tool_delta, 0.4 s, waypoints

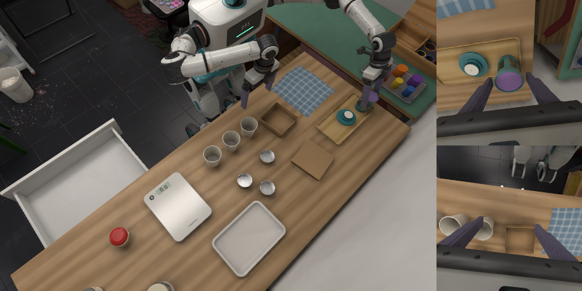R 165 894 668, 0 100 0, 76 0 65, 128. L 666 950 707, 23 94 -25, 74 0 67, 84. Base. Camera 1932, 1 90 45, 100 -1 0

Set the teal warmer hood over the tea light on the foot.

R500500500 L500500500500499500479 B500500500
